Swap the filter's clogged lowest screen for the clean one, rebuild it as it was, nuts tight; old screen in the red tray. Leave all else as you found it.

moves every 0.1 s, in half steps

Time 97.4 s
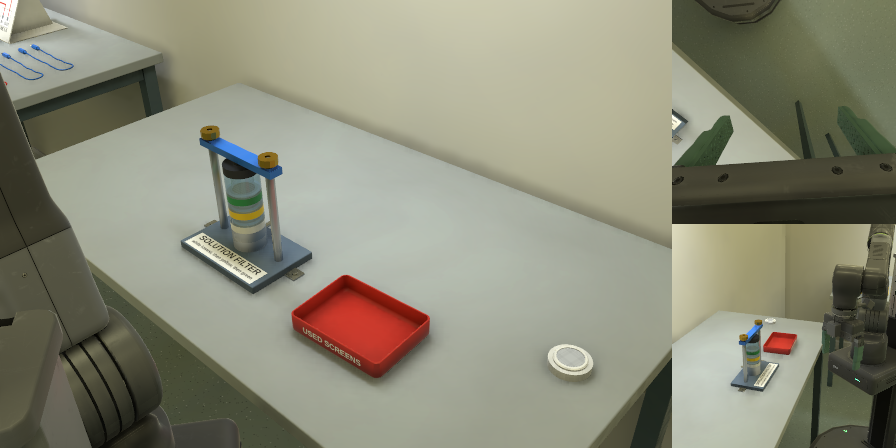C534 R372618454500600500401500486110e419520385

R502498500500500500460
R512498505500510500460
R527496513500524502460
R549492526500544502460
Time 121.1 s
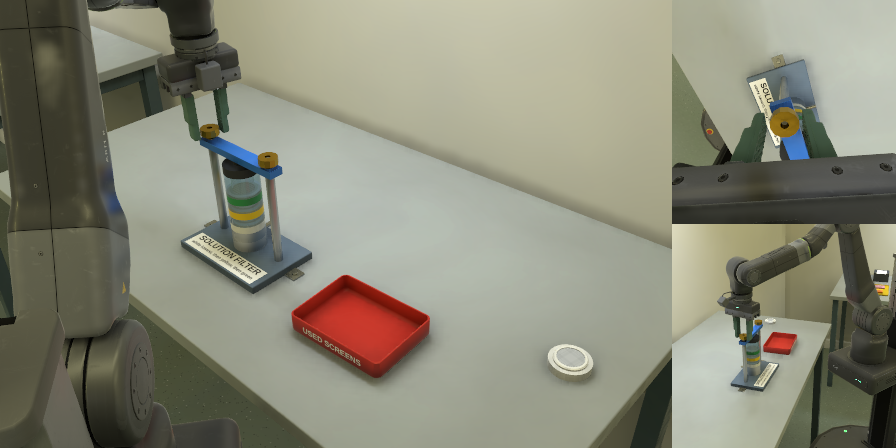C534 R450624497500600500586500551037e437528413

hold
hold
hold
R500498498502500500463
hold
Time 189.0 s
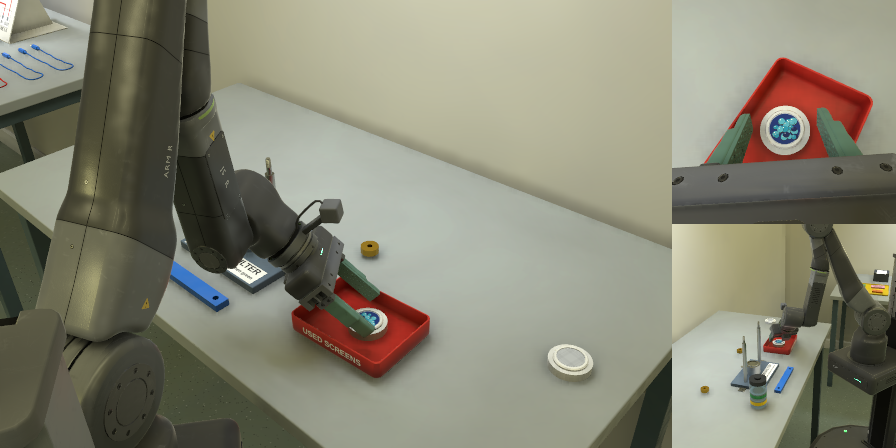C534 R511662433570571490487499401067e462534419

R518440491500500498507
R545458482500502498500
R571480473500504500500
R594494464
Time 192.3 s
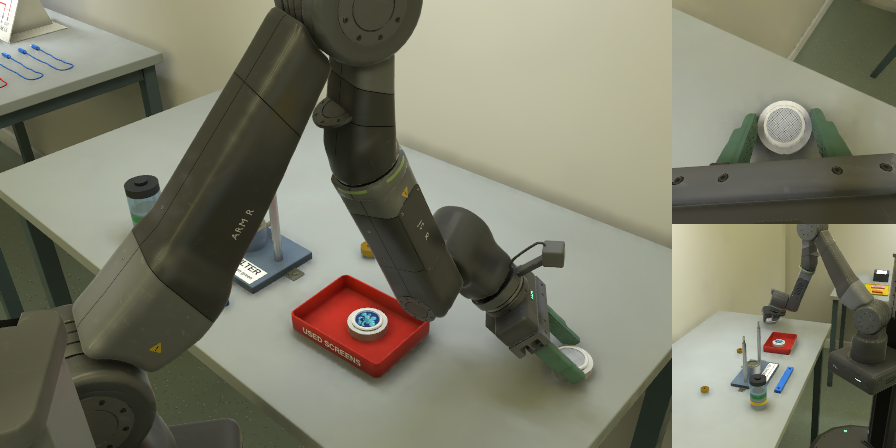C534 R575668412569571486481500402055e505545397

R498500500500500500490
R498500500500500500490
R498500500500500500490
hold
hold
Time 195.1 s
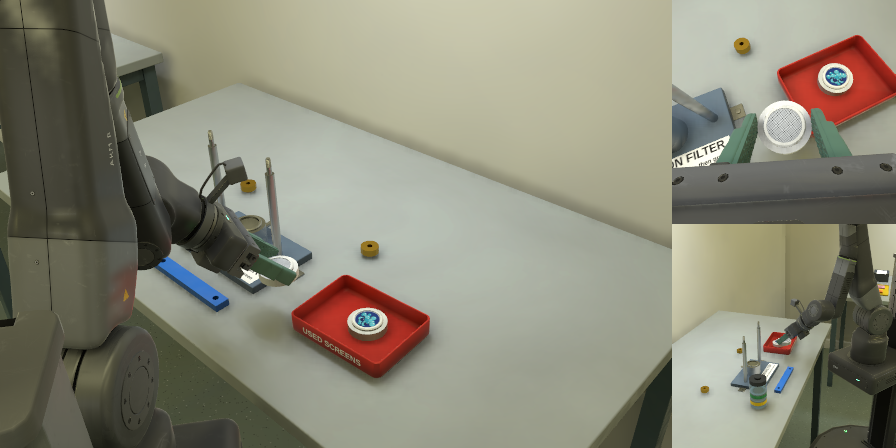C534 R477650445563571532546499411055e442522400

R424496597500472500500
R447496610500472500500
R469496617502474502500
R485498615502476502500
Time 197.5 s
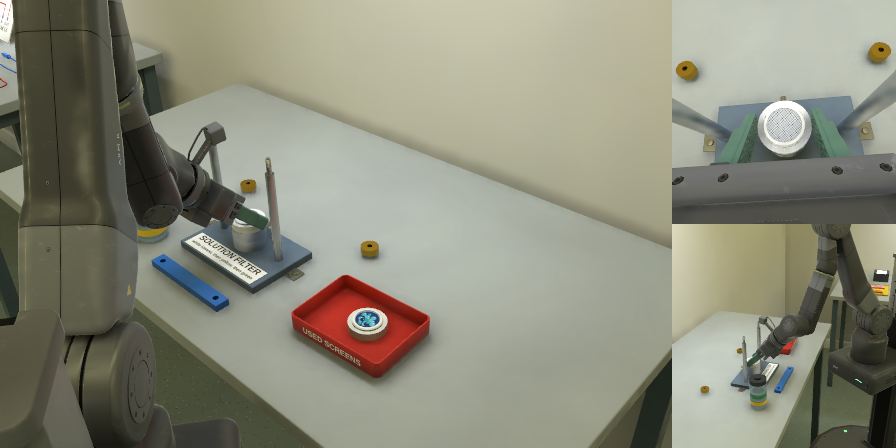C534 R464656486550571550571500429055e440532420

hold
hold
hold
hold
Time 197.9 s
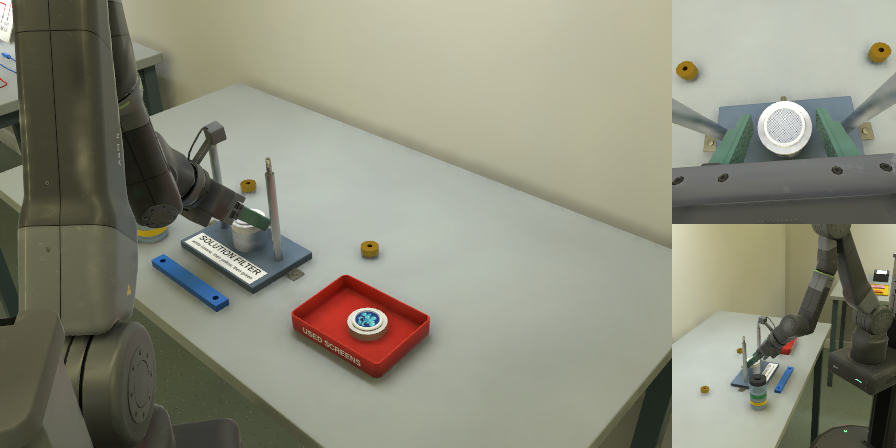C534 R464656486550571550571500429074e440532420

R500500498
hold
hold
R487484485
R471468473
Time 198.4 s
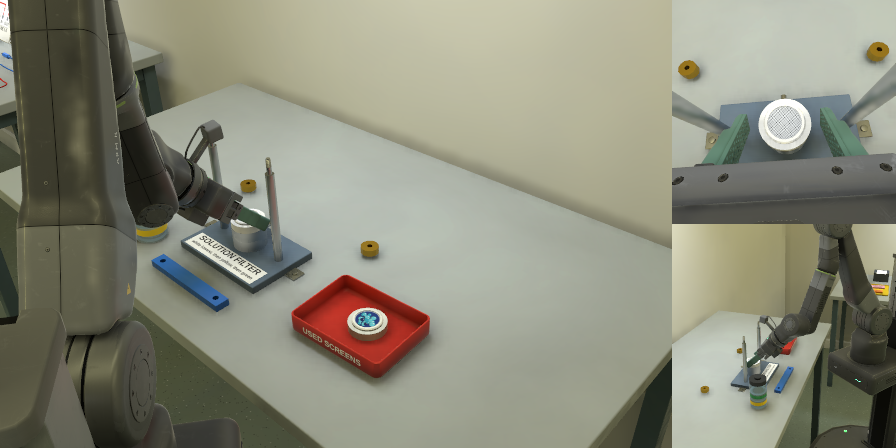C534 R462654484550571550571500429074e439531419

R448458460
R426460455502500500503
R400476459502500498500
R381496471502500496500
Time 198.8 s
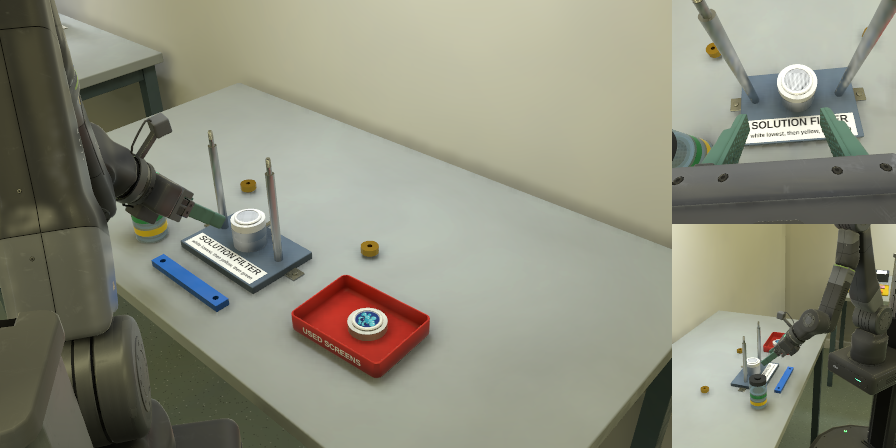C534 R444647476551569551571500430074e429526408

R372506488504500494500
R374508504504500494500
R379508523504500496500
R386508535504500498500
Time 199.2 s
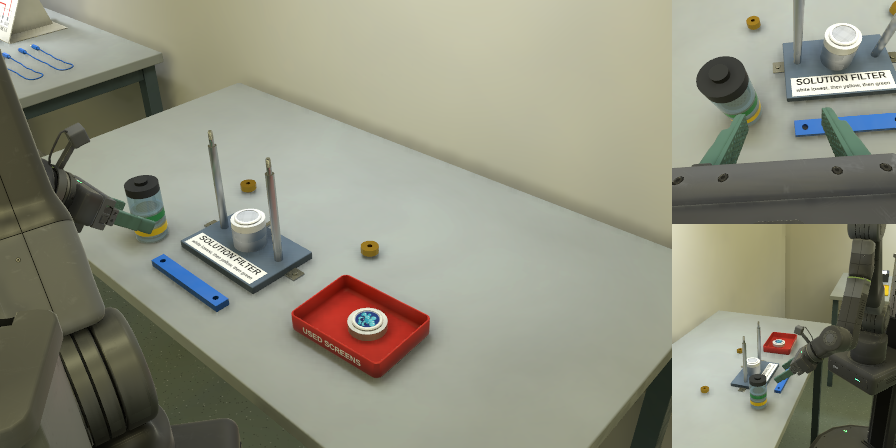C534 R417649478553566553571500429077e410530409

R412512544502500498500
R440516545502500498500
R476520537
R501520524
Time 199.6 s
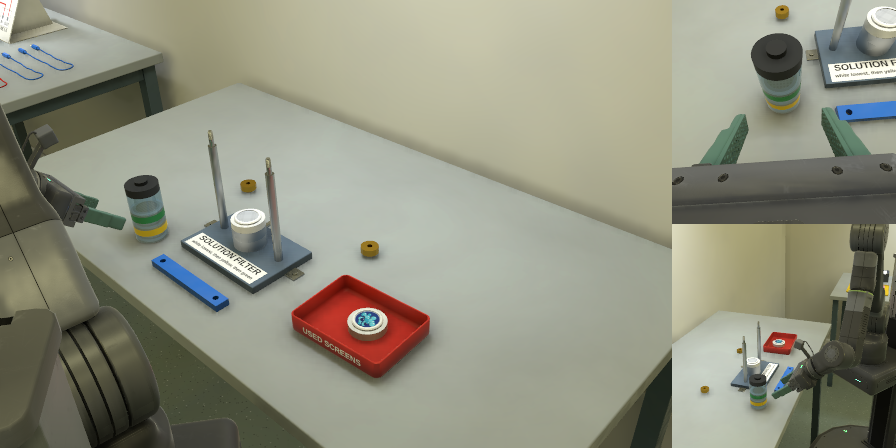C534 R407653487554564554570499429077e399537415

R509512512
hold
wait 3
R502498498
R504498498
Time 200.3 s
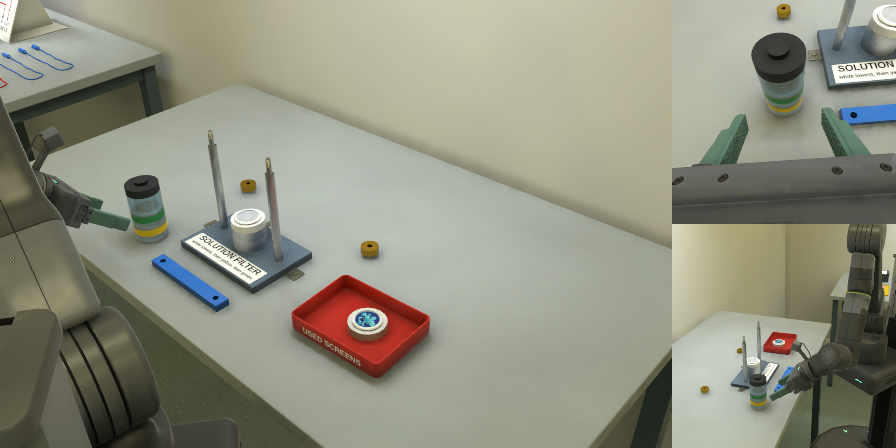C534 R407654488554565554571500429077e400538417

hold
hold
hold
R512510509
R521524519
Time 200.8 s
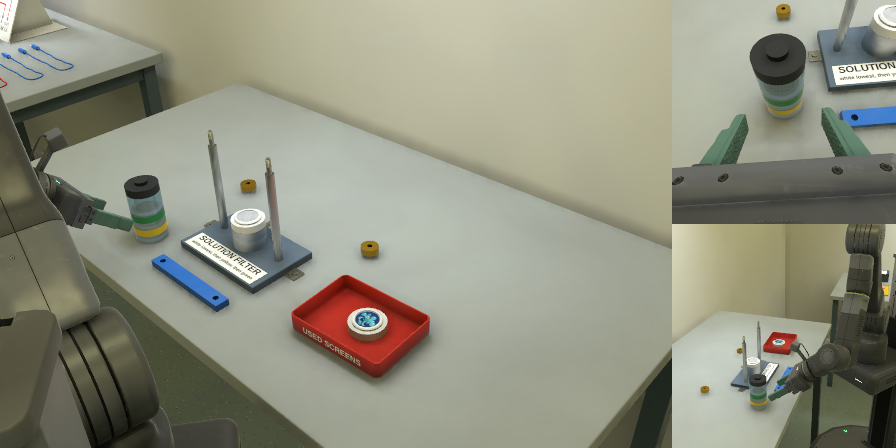C534 R409656489554564554571500429077e400539418

R533538530
R536542536
R538542536
R535538530
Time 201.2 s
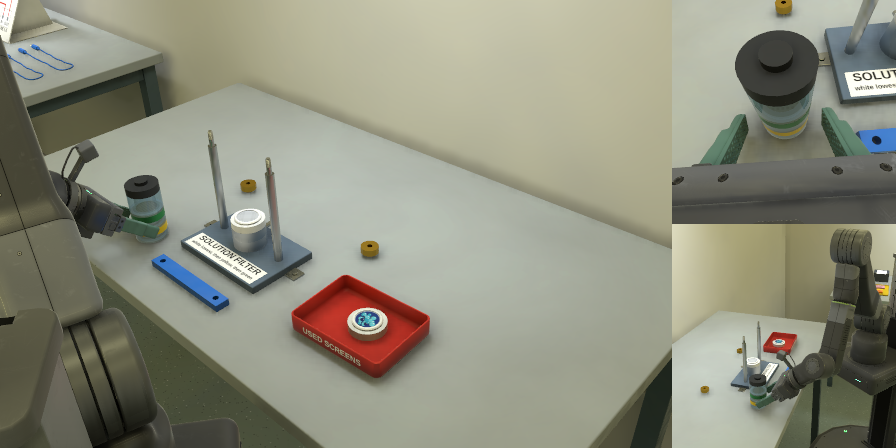C534 R416665497554565554571500429077e402545428

R527526521
R515516513
R508508506
hold
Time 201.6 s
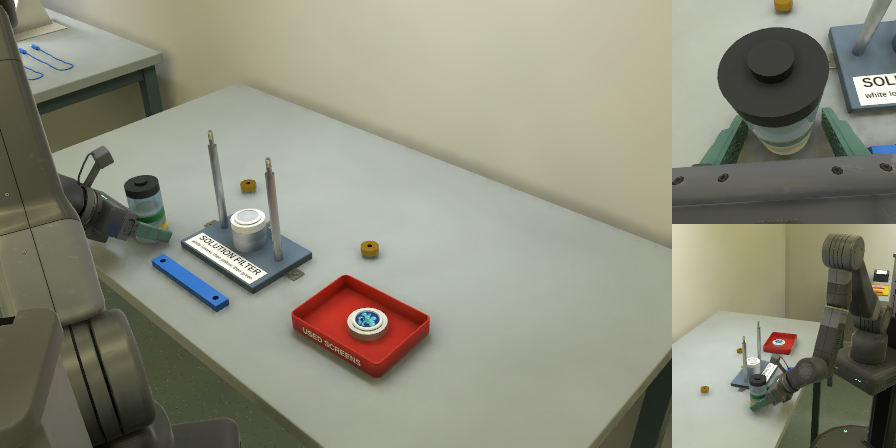C534 R419668500554565554571500429077e404549433

hold
R500496498500500500460
R500498498500500500460
R502498498502500500460
R502498498502500500460
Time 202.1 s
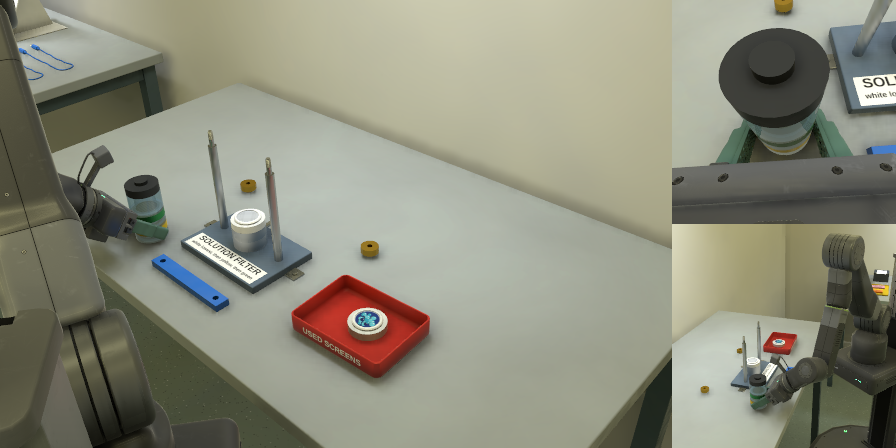C534 R419668500554564554571500429056e404549433

R502498498500500500490
R502500498500500500490
R502498498500500500490
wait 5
R500484498
R502470498
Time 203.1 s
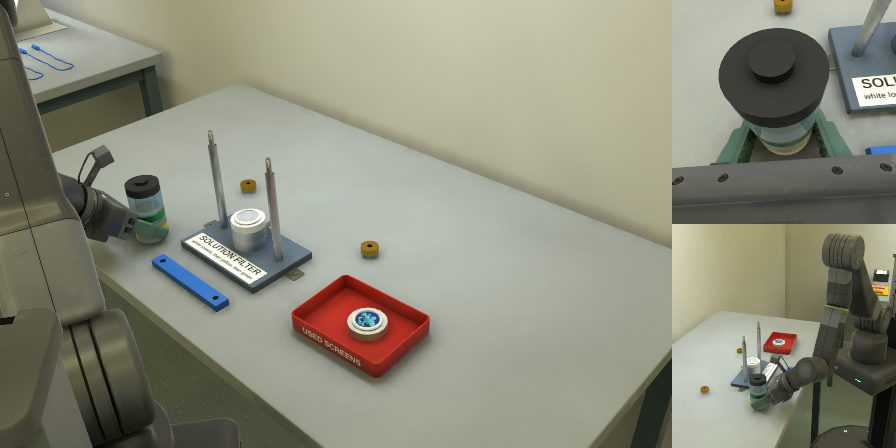C534 R419667499554565554571500429055e404548433

R508452490
R519444481
R534444467
R548452458
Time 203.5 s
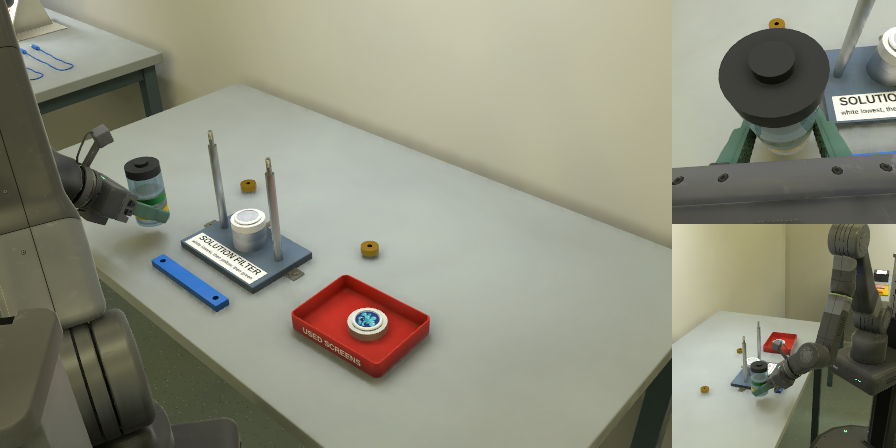C534 R423657496554565554571500429055e409540425

R558458457
R564464459
R570470463
R575474469
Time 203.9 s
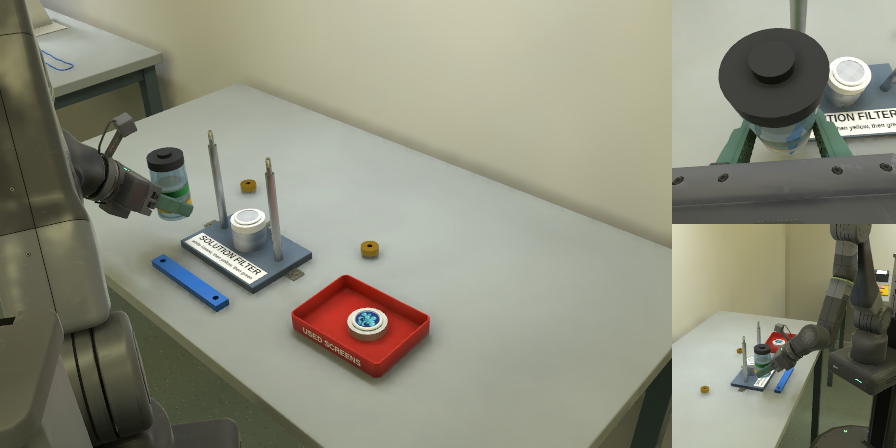C534 R437649487554565554571500429055e420532416

R581482478
R583488486
R578494496
R570498499
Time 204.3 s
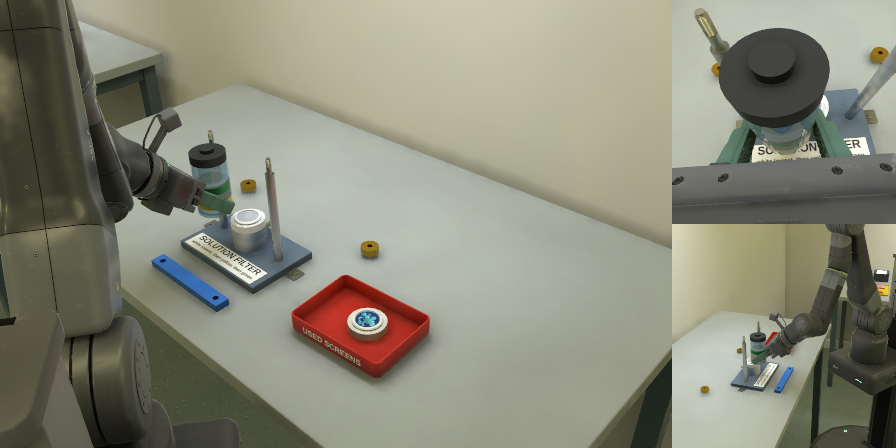C534 R454647485554565554571500429055e432528414

R558502503
R544506504
R526510503
R510512500
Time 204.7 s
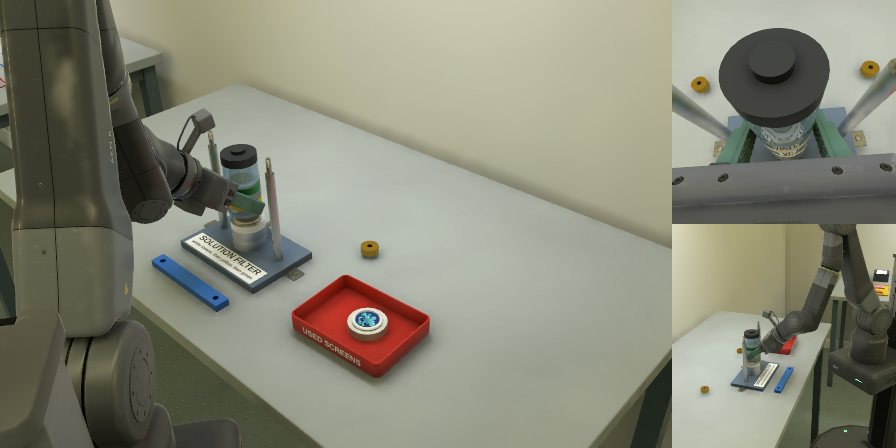C534 R464649486554565554571500429055e439529416

R502508498
hold
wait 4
R498498498
hold
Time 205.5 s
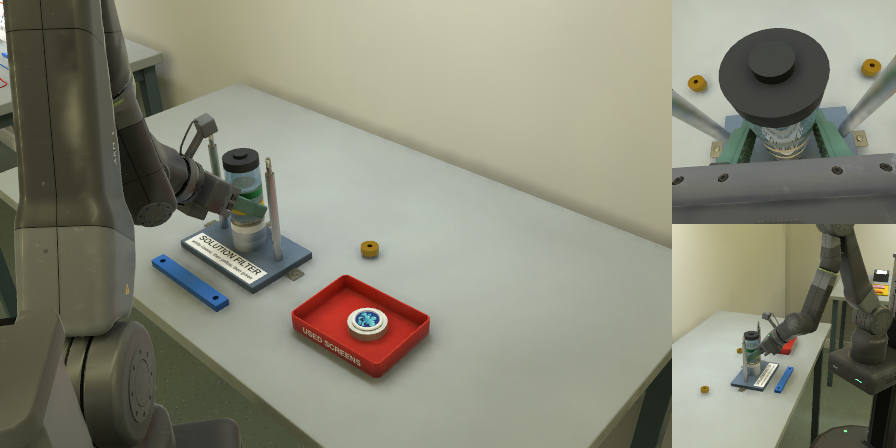C534 R464650486554565554571500429055e439530417

hold
hold
R498502498
R498508498
R498510498
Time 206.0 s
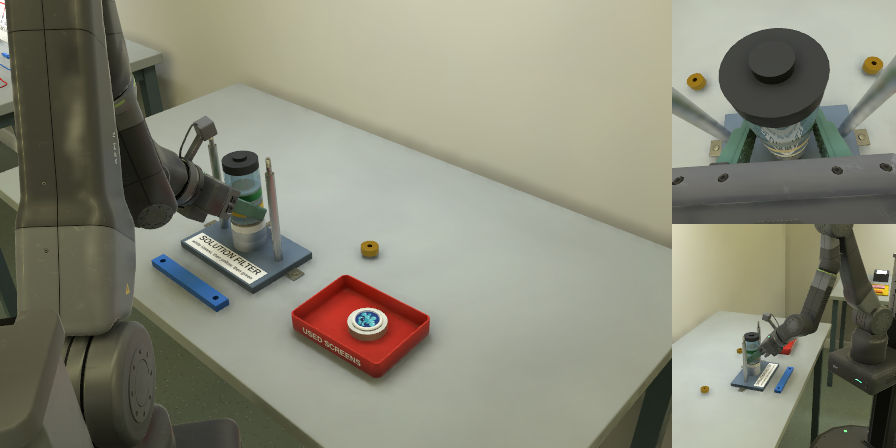C534 R464652486554565554571500429055e439531418

R500508496
R500504496
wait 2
R500500498500500500521
hold
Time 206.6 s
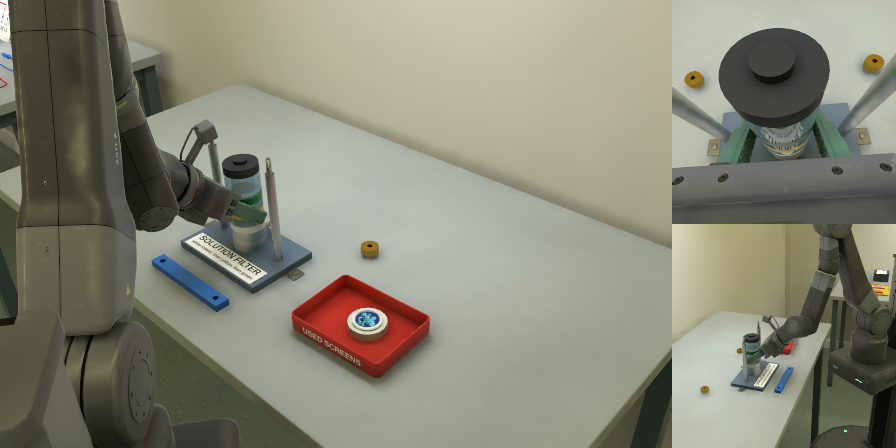C534 R464653485554565554571500429055e439531420

hold
hold
hold
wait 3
R489486487
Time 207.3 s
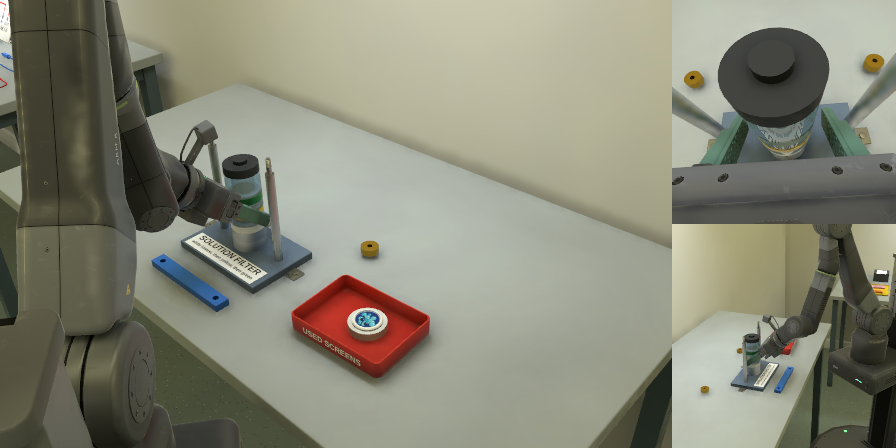C534 R464653485554565554571500429076e439531420

R477470475
R464456462
R460454458500502500500
R466464460496514506500
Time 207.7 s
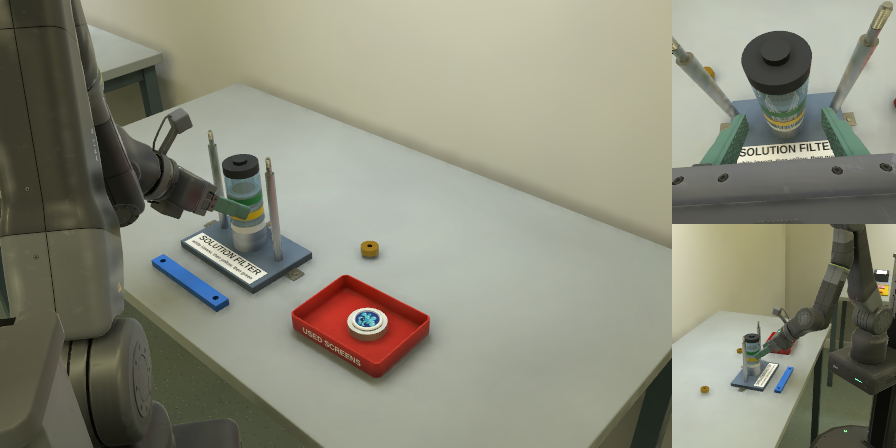C534 R456644478555565553570500428076e434526409

R476480465491528512466
R481494467487538515500
R485504469485544519500
R485512469485552525500
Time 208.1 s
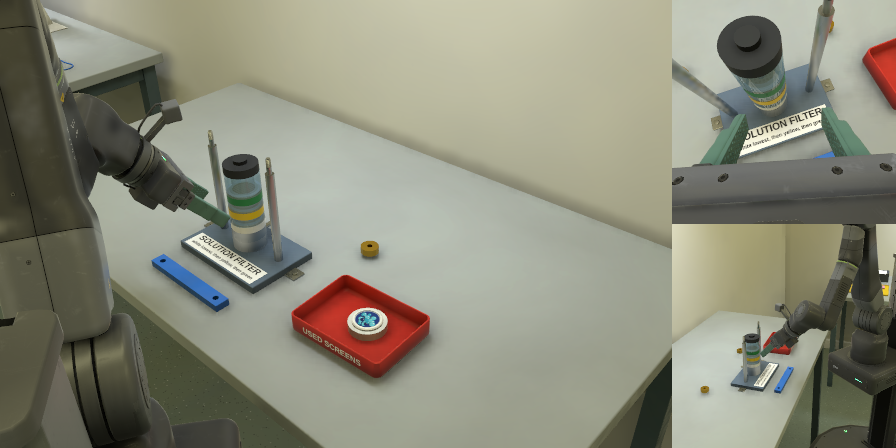C534 R452643471557576530546500411076e428524403

R483516469487560531500
R483518469490566536500
R483520469494570540500
R481522473498572540500
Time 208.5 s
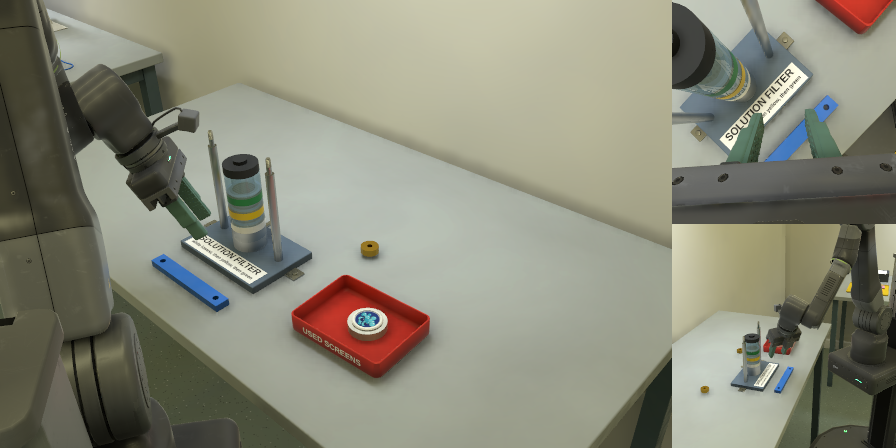C534 R449647465541591500499501400042e427525405

R481522477502570540500
R481522479508570538500
R481524481512570537500
R481530485517564533500
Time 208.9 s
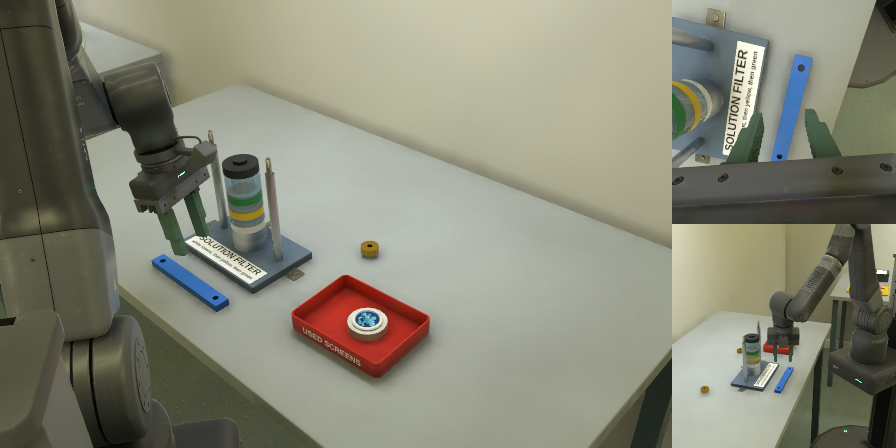C534 R444653461512599493449500414042e431525406

R484536489517556527500
R490534492513538517500
R496528496508520508500
R498514496
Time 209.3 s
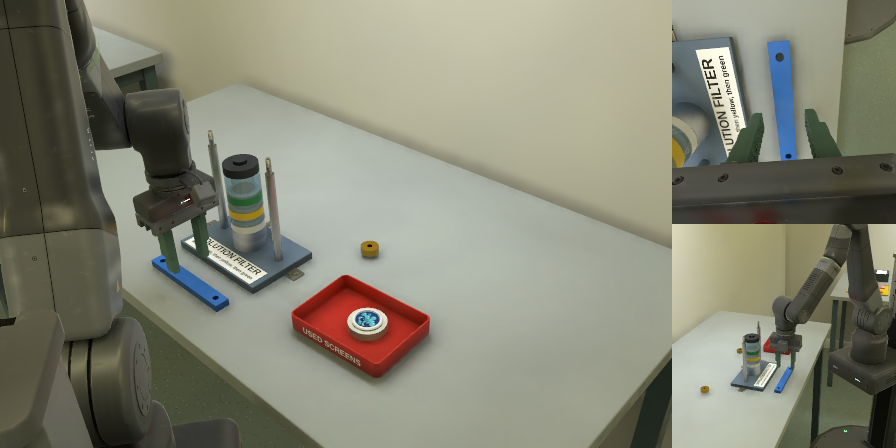C534 R443660460500600500430500429042e433525407

R500504498
R500498498500500500500
hold
R500502500
R494514506
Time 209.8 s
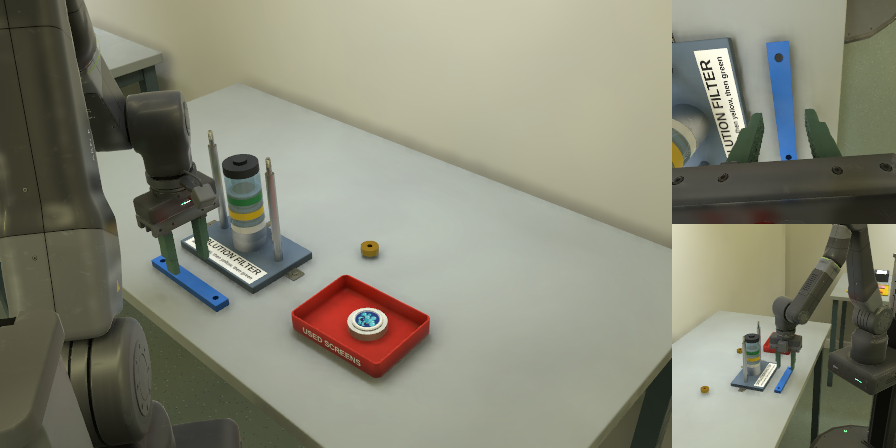C534 R443660460500600500430500429042e433525408

R490526510
R490536508
R494540506
R496534502
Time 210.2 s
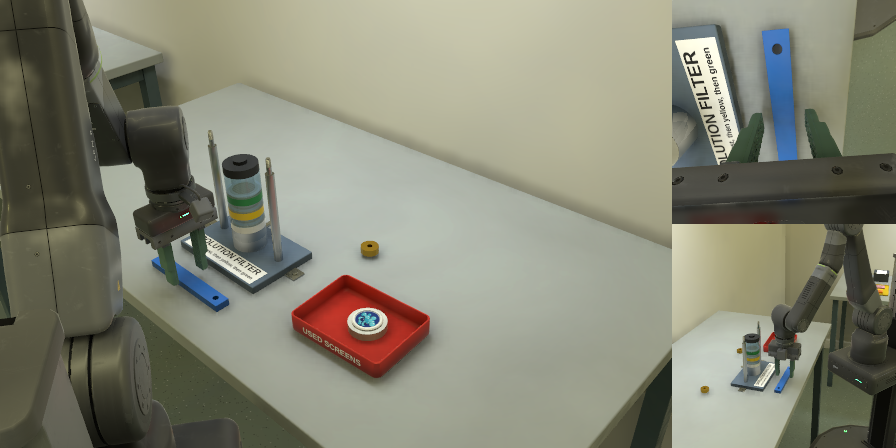C534 R441667462500600499430500429042e431529415

R498522500
R500510498
hold
hold
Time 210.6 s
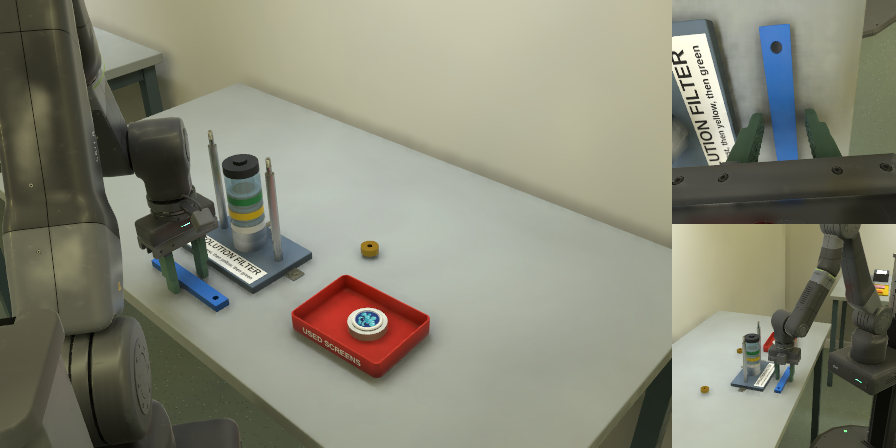C534 R440670462500600500430500429042e431531418

R500498498500500500460
R500500498500500500460
R500500498500500500460
hold
R500498498500500500460
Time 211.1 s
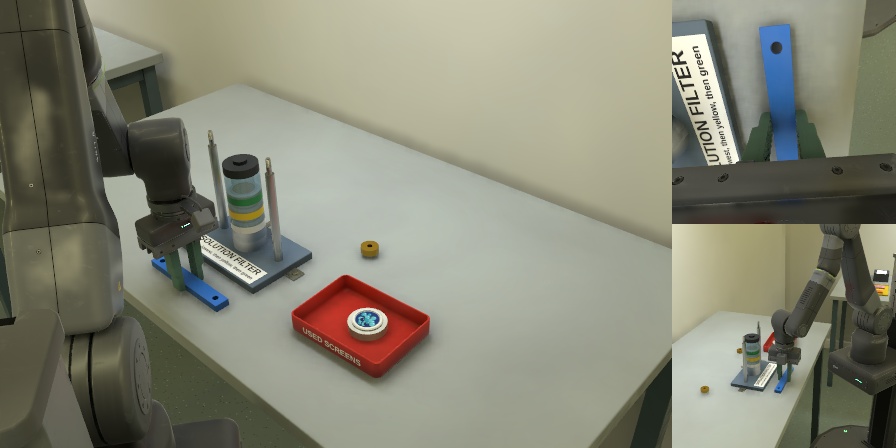C534 R440670462500600499430500429023e431531418

hold
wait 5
R500478498
R502456500
R506426502
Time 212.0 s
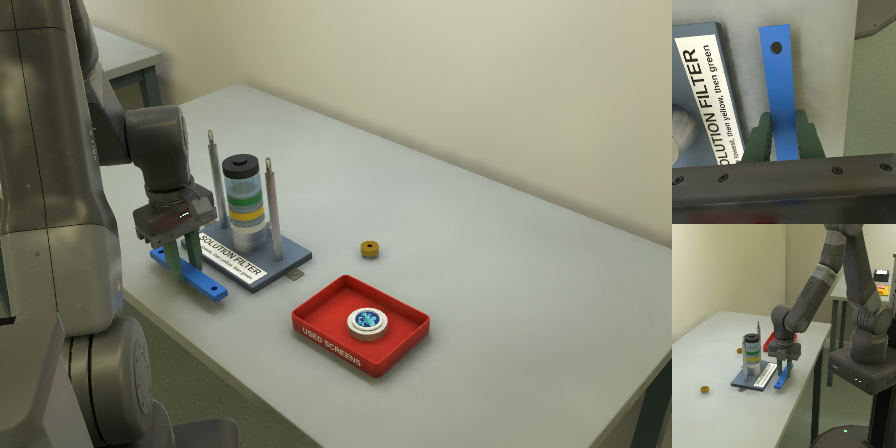C534 R441664462500600499430500429023e431529414

R512406509
R521394519
R529394529
R536396538
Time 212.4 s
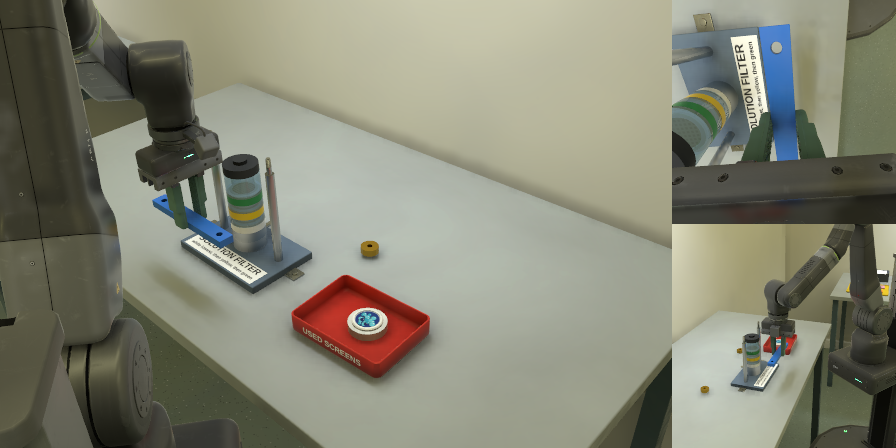C534 R446642467500600500430500429023e435522400

R542400542
R546406546
R548412548
R546426546
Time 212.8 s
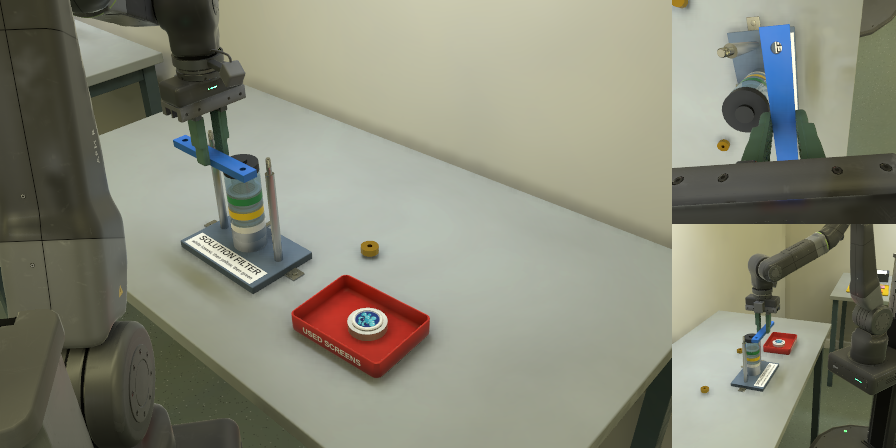C534 R456622477500600499430500429023e439521397

R542446540
R533472532
R523494523
R513512513502500500500
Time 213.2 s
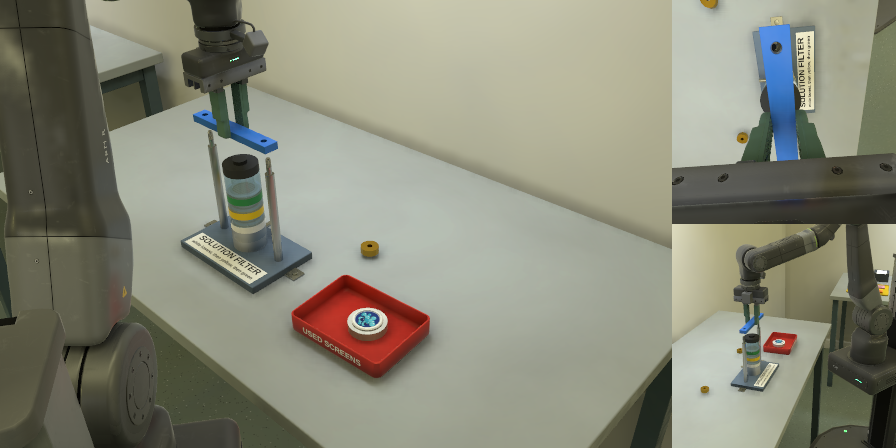C534 R462618484500600499430499429023e441523401

R504520504
R500514498
hold
hold
hold
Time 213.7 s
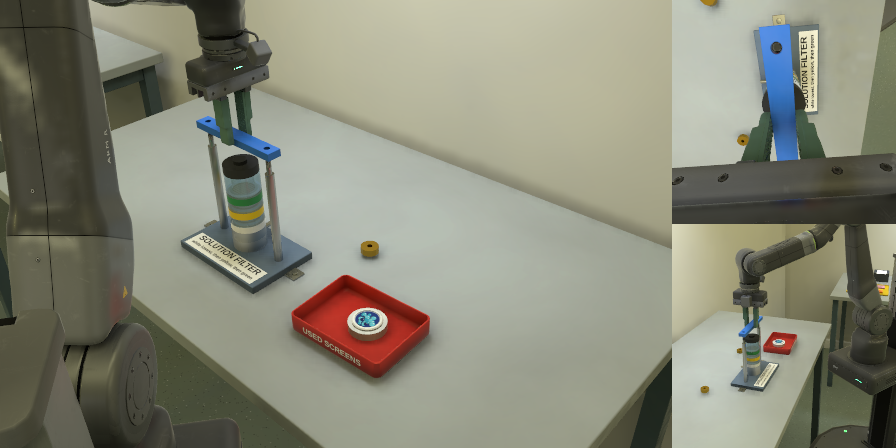C534 R462621484500600500430500429023e441523403

R500500498
R500504500
R498508500
R498508498
